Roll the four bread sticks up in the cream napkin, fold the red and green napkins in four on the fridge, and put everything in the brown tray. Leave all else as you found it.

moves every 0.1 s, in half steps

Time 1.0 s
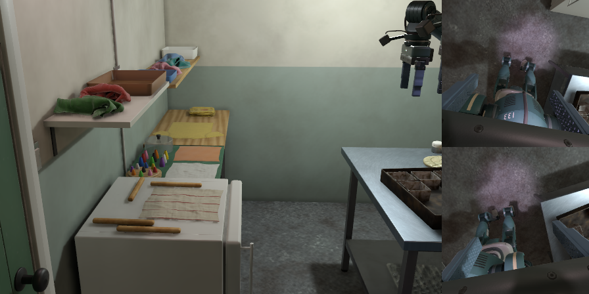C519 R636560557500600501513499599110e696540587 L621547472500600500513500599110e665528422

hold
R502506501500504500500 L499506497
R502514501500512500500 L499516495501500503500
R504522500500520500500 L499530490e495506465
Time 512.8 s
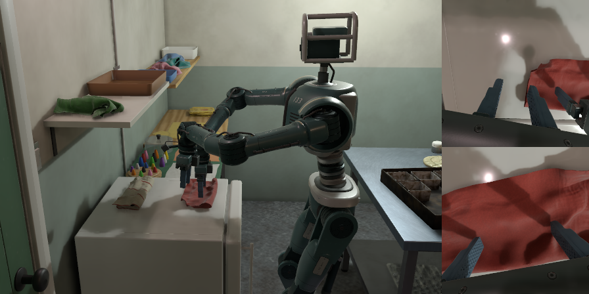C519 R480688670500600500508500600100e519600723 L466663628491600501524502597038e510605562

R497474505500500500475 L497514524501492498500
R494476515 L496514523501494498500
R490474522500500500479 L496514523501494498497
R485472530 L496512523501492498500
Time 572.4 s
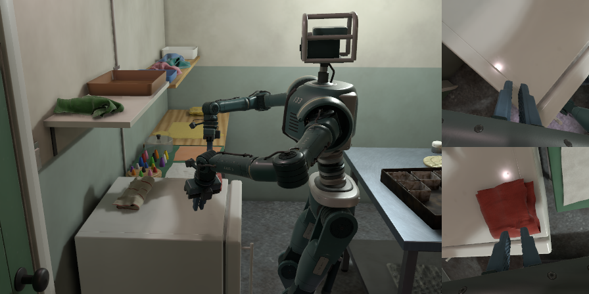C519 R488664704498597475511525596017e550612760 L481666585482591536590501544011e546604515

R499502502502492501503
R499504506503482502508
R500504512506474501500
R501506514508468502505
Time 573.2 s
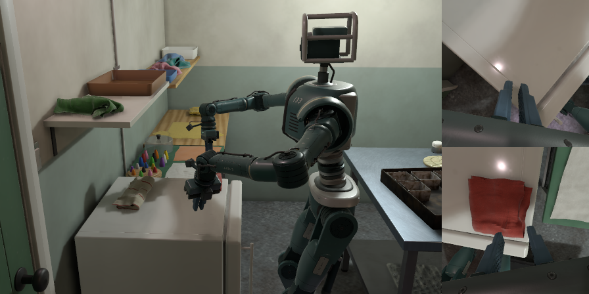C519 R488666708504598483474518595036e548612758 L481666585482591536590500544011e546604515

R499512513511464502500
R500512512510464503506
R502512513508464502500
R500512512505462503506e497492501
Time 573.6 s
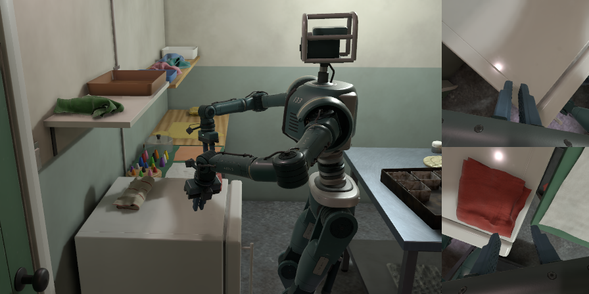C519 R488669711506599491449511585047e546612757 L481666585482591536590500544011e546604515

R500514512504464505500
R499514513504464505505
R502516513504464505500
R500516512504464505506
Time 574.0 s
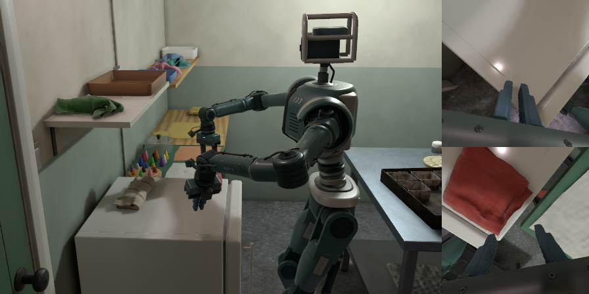C519 R488672713505600495427507568058e547612758 L481666585482591536590500544011e546604515

R500518512504464505500
R499520509504464505506
R500522507504464505500
R499524506504464505504
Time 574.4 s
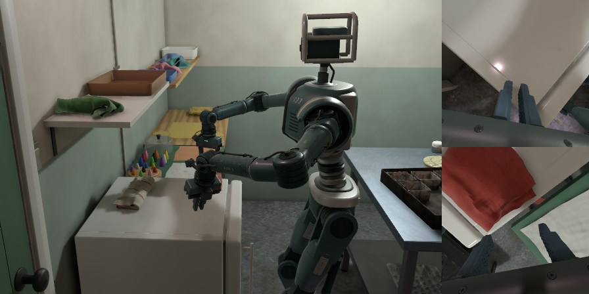C519 R488676716502600499411503546070e547613758 L481666585482591536590500544011e546604515

R500528504502466504500
R500534500501468503504
R501542498499470502500
R500544500500474500500
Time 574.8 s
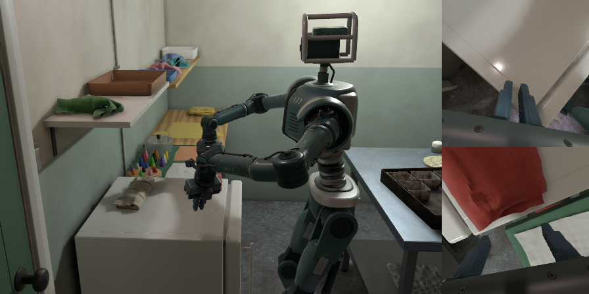C519 R488683716500600500403500523078e548615757 L481666585482591536590500544011e546604515

R500538500500480500500
R498526499500486500500
R500514500500492500500
R500506500500498500503
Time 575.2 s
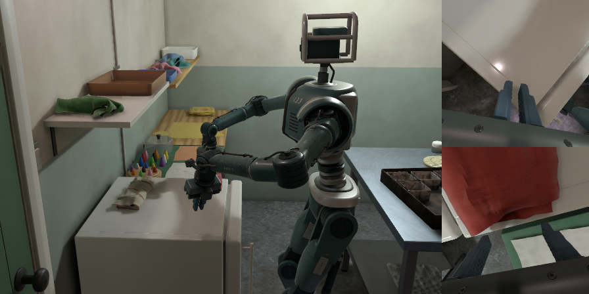C519 R488690716501600500401501511078e547617756 L481666585482591536590500544011e546604515

hold
hold
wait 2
R499500497
R500500493
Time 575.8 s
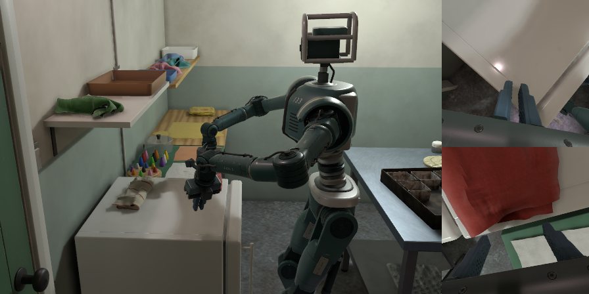C519 R488690716501600500401501512081e547617756 L481666585482591536590500544011e546604515

R499500490
R499500490
R499500490
R500500488
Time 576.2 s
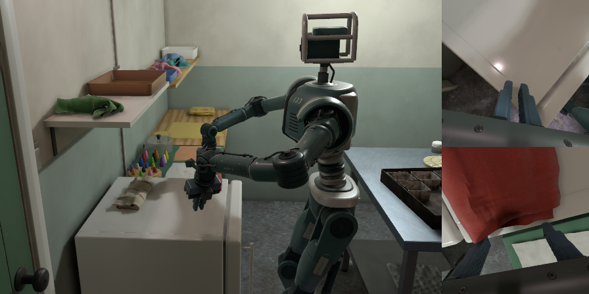C519 R488690714501600500401501512081e546618755 L481666585482591536590500544011e546604515

R498500487
R498500487
R498500487
R500500488500500500497
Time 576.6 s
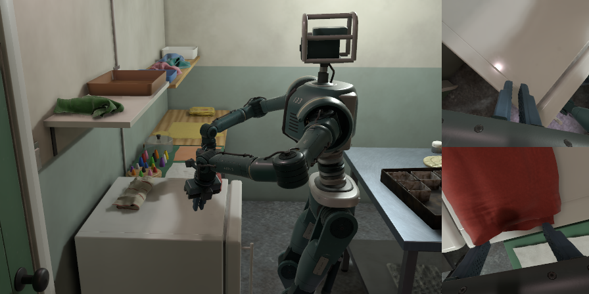C519 R487690711501600500401501512080e545618754 L481666585482591536590500544011e546604515

R499500490500500500509
R497500489
R498500487
R498500487
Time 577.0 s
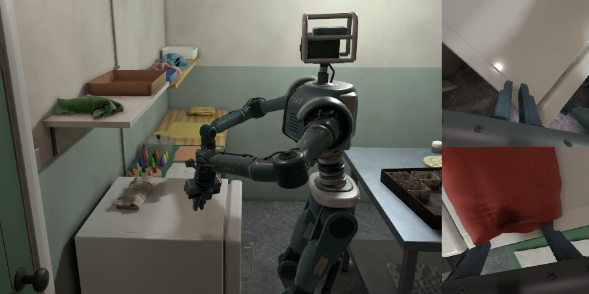C519 R487690708501600500401501512080e544619753 L481666585482591536590500544011e546604515

R498500492
R499500495
hold
hold
hold
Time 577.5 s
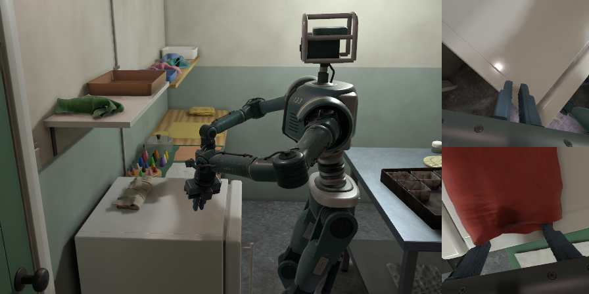C519 R487690707501600500401501512080e543619752 L481666585482591536590500544011e546604515

R503498511 L498478499500492500504
R504494521500502500497e507488511 L496452495500486500513
R504488525500504500497 L493426496502480501500
R502482524500508500500 L491410495501476498510
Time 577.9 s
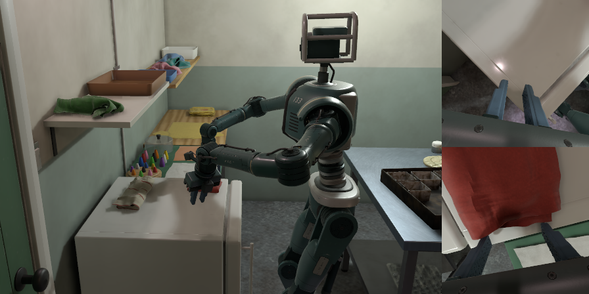C519 R487688711501600500401501513077e545617754 L480657584478591535585501552024e548601514

R503476518500514500497 L490402494501474498500
R504468509500520500494 L487400495502474501510e499470497
R504462505500522500500 L487400495502474501500e492466502
R505460503500524500496 L486400496500474500509
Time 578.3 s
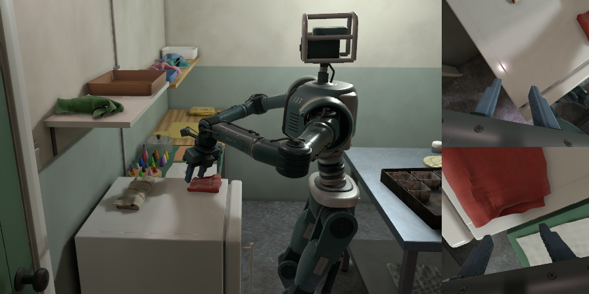C519 R488682713501600500403501526071e547615757 L477636583472591531574500568043e547595514

R506462501500524500500 L483402497500474500500
R506462501500524500497 L483406497502474501508
R504468500500526500500 L486410496502476501500
R504472498500528500500 L486412496500478500507
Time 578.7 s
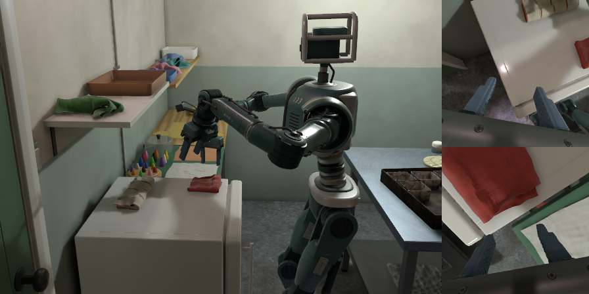C519 R489674713500600500410500544064e548612758 L474615582466591525559500581059e543589517

R506476494500530500500 L483416497500480500500
R508478491501532498496 L483416497500480500507
R505480487500532500500 L483418497500482500500e473460526
R506482482500532500497 L480418498500482500506e474456529
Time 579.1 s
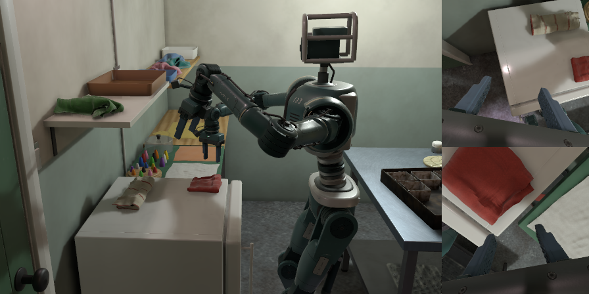C519 R490669711500600500423500564060e548611758 L471596581463591520547500588073e537582522

R506482482498532499500 L480424498500480500500e476460530
R507482481498532499500 L479428497499480502507e474462533
R505484480500532500500 L478432499499482502500e479460532
R503484479500532500496 L476436502500482500504
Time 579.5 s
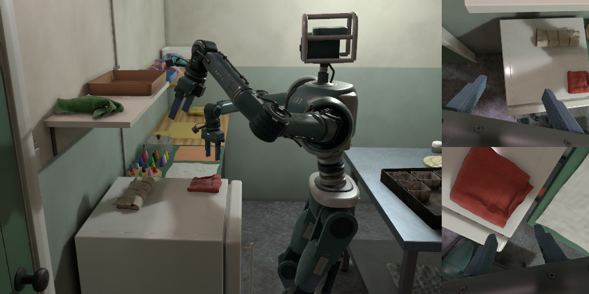C519 R492665707500600500440500580057e546611758 L466581580460591514534500594086e532574528

R502484480500534500500 L471440502500482500500
R501486478500532500500e488494493 L466446503500486500504
R501486475500532500500 L460448505500488500500
R500486472498532499497 L453450505499488502503
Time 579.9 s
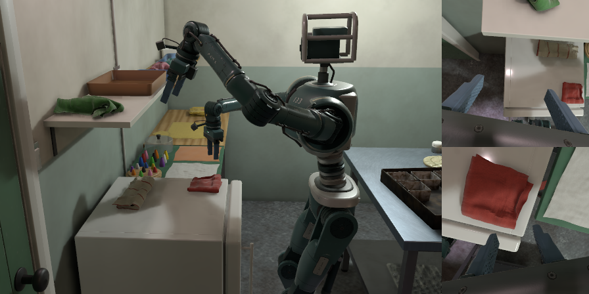C519 R492662702500600500462500592053e544610756 L459568581459591510523499597094e527565538

R500486472498534499500 L448454506499488502500
R498486471500532500500 L447460508499490502500
R498490476500526500500 L455470506499492502500
R499494481500516500500 L467480504499494502500
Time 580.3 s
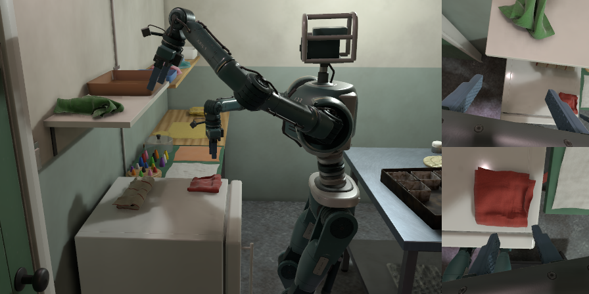C519 R492659697500600500484500599050e540611753 L449560583459591506515500599097e522558551

R501496491500508500500 L483490502
hold
hold
hold
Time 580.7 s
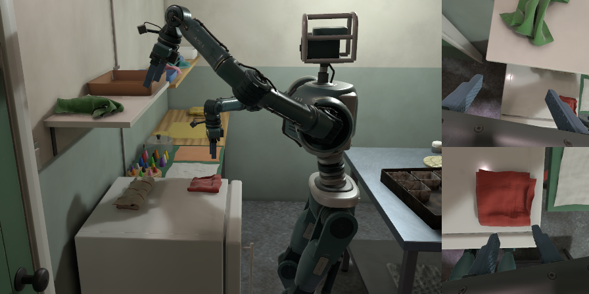C519 R492659695500600500487500599050e540611752 L447558583458591506514500599097e521557554

L489502510501494503496
L478502522501490505486
L465506533500486507500
L457510537499484509485
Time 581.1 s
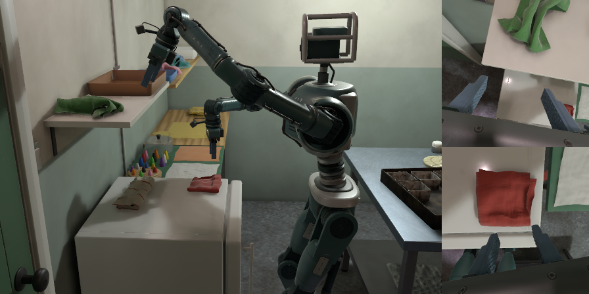C519 R492659695500600500487500599050e540611752 L442559587455589503508500600083e520557558

L457514537499482509500
L458516536501482510489
L457520533501482510500
L458522531500480512491
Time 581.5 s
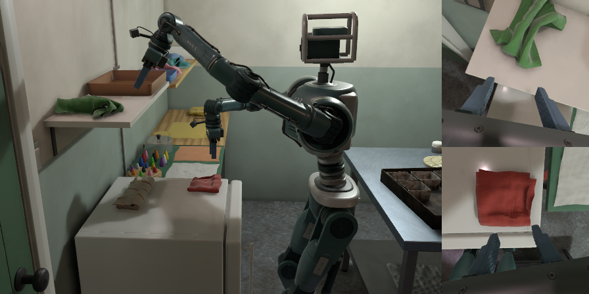C519 R492659695500600500487500599050e540611752 L433562595449586497494500600064e516557567

L460526528498480511500
L463530524498480508492
L464536523498480508500
L465540521499480509497
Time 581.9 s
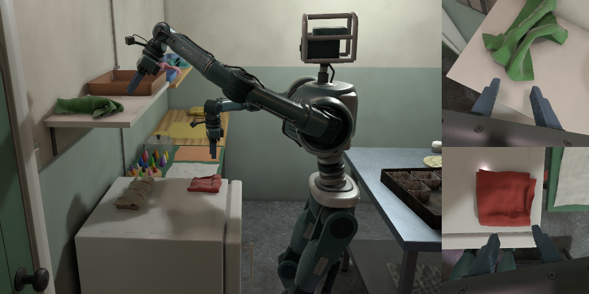C519 R492659695500600500487500599050e540611752 L425569600444582488479500598047e514560576

L472534516500484507500
L482524508500490504500e497504517
L491512504498496503500
L499502502499498502500
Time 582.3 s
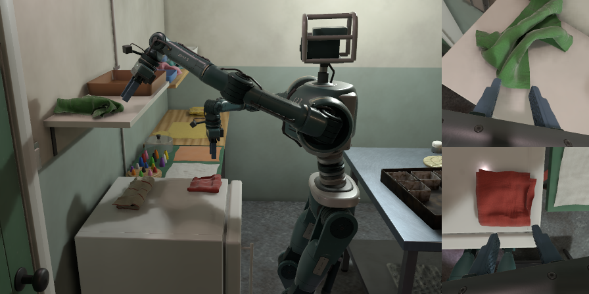C519 R492659695500600500487500599050e540611752 L420574602442580482471500596044e513562580

hold
L500500500
hold
hold
L497504498500500500497
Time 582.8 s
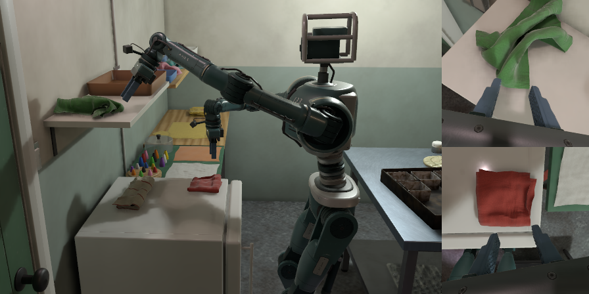C519 R492659695500600500487500599050e540611752 L420574603442580482470500595044e513562580

L490508497500500500494
L486512496
L483514497500500500496
L484516495
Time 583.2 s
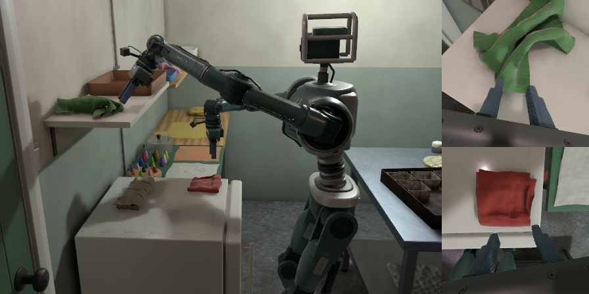C519 R492659695500600500487500599050e540611752 L418577602442580482470500595034e512563583

L488518497
L490520497
L492520498
L497516498
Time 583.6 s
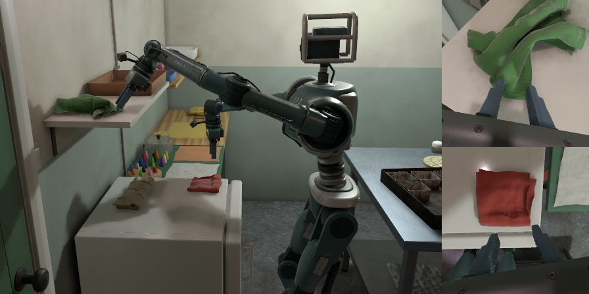C519 R492659695500600500487500599050e540611752 L415581601442580482470500596034e511565584

L498512499
hold
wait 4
L499504502
L500506500
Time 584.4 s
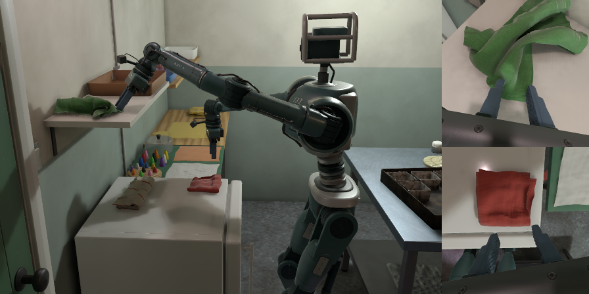C519 R492659695500600500487500599050e540611752 L415582601442580482470500595034e511566582

L500510500
hold
hold
L498510499499500497496
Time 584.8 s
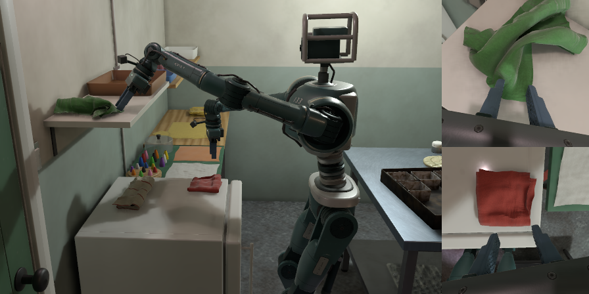C519 R492659695500600500487500599050e540611752 L415582601442579482470500595034e511566581

hold
hold
L498510499501500498500
L498510499501500498497
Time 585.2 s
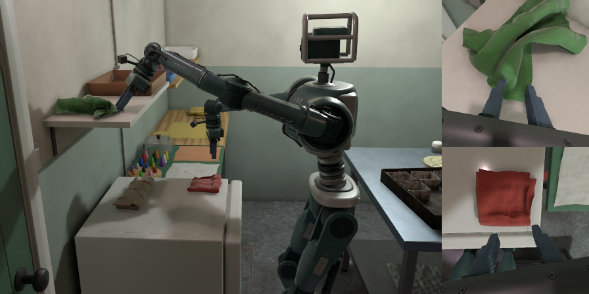C519 R492659695500600500487500599050e540611752 L415582601442579482470500596030e511566582

hold
L498510499499500497497
hold
L499510497501500498496
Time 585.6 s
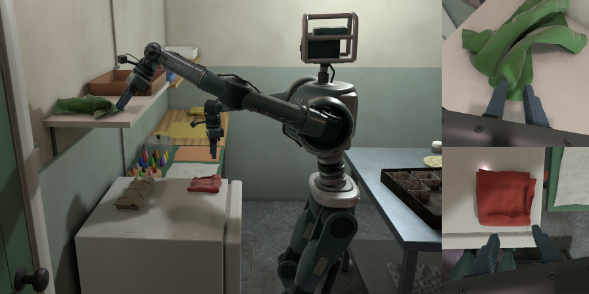C519 R492659695500600500487500599050e540611752 L415582601442579482471500596025e511566582

hold
hold
L498510496499500497497
hold
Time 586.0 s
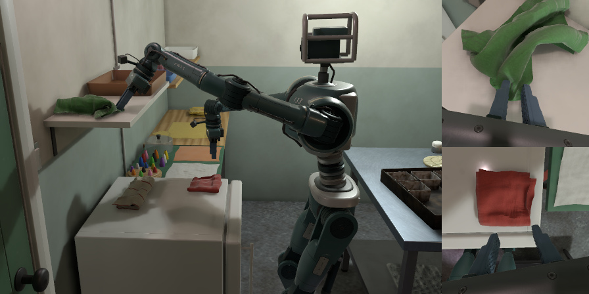C519 R492659696500600500487500599050e540611752 L415582601442579483471499596019e511566581

L498510499499500497496
hold
L498508499498500499497
hold
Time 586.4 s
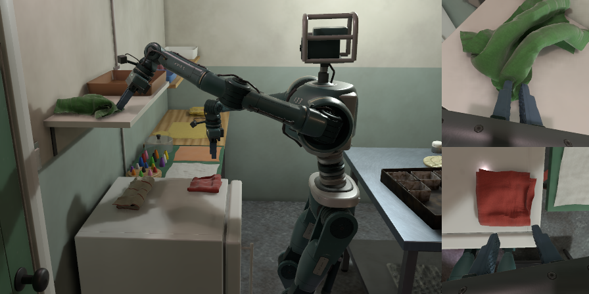C519 R492659695500600500487500599050e540611752 L415582601442579483471500596013e511566581

hold
L498508496501498498500
L498508496501498498497
hold
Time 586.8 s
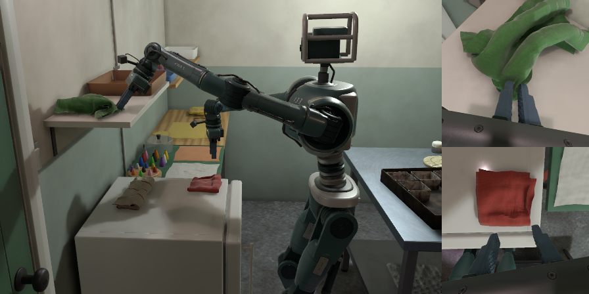C519 R492659696500600500487500599050e540611752 L415582601442579482470499596010e511566581

hold
hold
L498508499499500497497
hold
L498508499501500498503
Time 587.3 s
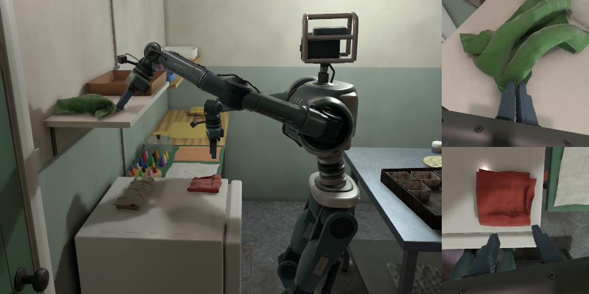C519 R492659695500600500487500599050e540611752 L415582601442580482470500596005e511566582

hold
L498508499500500500497
hold
hold
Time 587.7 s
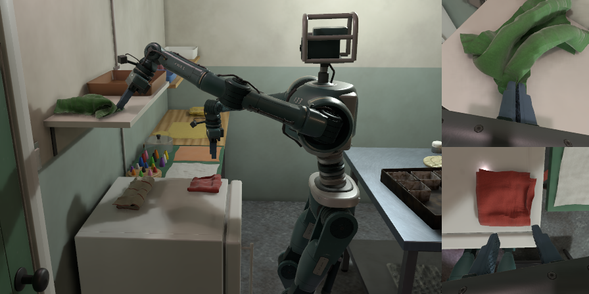C519 R492659695500600500487500599050e540611752 L415582601442579482470499596002e511566581

L497508501499500497504
L497508501499500497495
hold
hold
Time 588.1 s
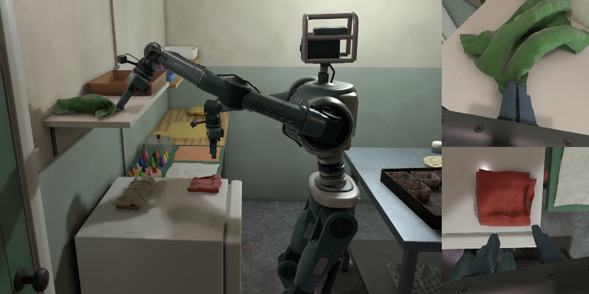C519 R492659695500600500487500599050e540611752 L415582601442580482470500596002e511566582

hold
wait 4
L502496501500500500500
L505482503
L511464502501500503500
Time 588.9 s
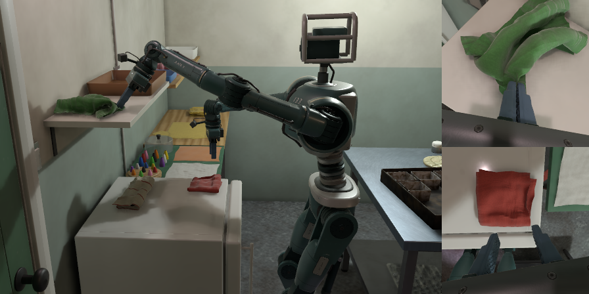C519 R492659695500600500487500599050e540611752 L416580601442580482470500596002e511565582

L516452505499500506500
L518448501499502506500
L518452501499502506500
L519452499498504508500
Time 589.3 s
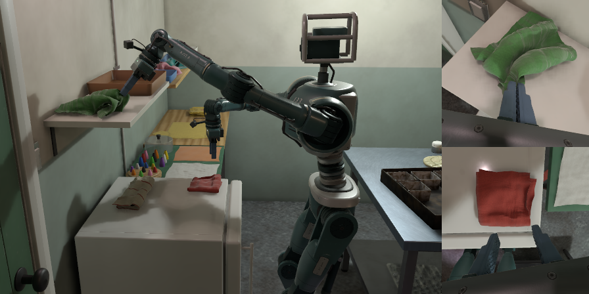C519 R492659695500600500487500599050e540611752 L420569602438576482472499596002e513561580

L521452500497506510500
L523450500497506510500
L525452501497506510500e515478470
L525454501498506511500e516478468
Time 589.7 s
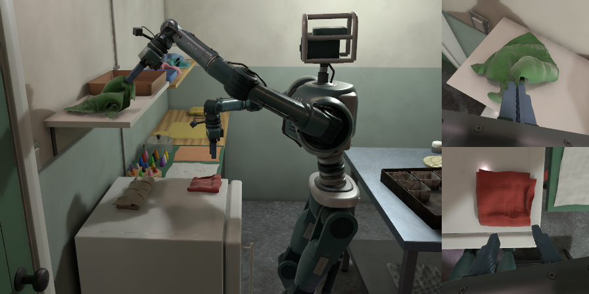C519 R492659695500600500487500599050e540611752 L425559602432571483476500597002e515557573

L524456498498506511500e514482469
L520466498498504508500
L514476499497502505500
L507488500499502502500
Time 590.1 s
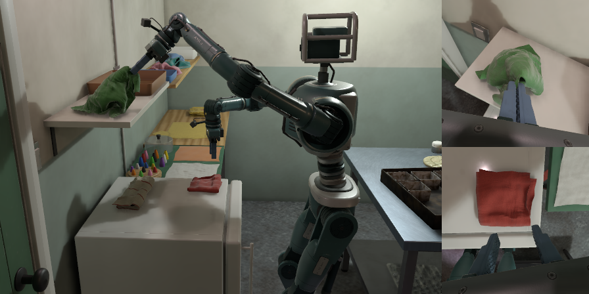C519 R492659695500600500487500599050e540611752 L429552602427567484479500598002e518554569

hold
hold
hold
hold
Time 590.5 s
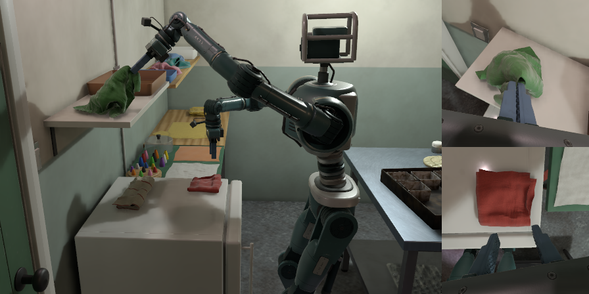C519 R492659695500600500487500599050e540611752 L429552602427567485479500598002e518554568

hold
L509482501501502503500
L520462502499506506500
L534446501498510508500
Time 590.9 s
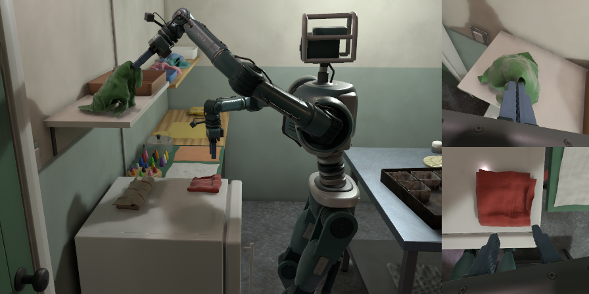C519 R492659695500600500487500599050e540611752 L432547602425565486482500598002e519553567

L545440503499514509500
L549444503499514509500
L549456503499514509500
L551472504498514508500e523492458
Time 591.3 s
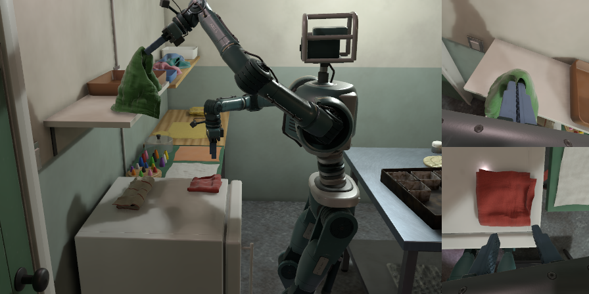C519 R492659695500600500487500599050e540611752 L442536603420559494492500600002e523550561

L555484505499514506500
L562500504500514500500
L569512505501516494500
L570520506501516491500
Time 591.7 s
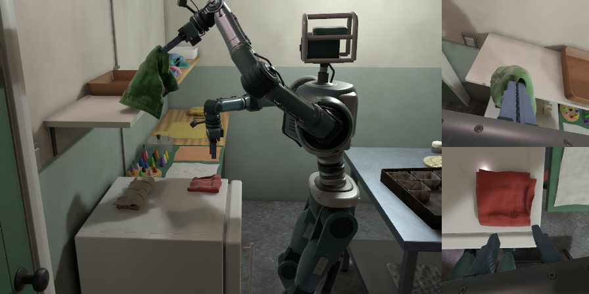C519 R492659695500600500487500599050e540611752 L456536604420560503504500600002e527550551

L570526506499516490500
L559532509499516490500e512510468
L548538509500514488500
L536546510499510486500
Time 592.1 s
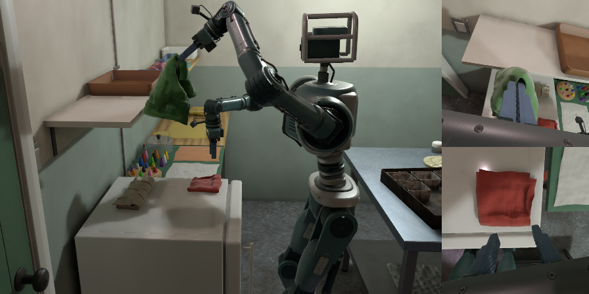C519 R492659695500600500487500599050e540611752 L469544605425565511514500599002e530553543

L529554510497508485500
L523564511497506485500
L522572510497506485500
L517578510497506485500
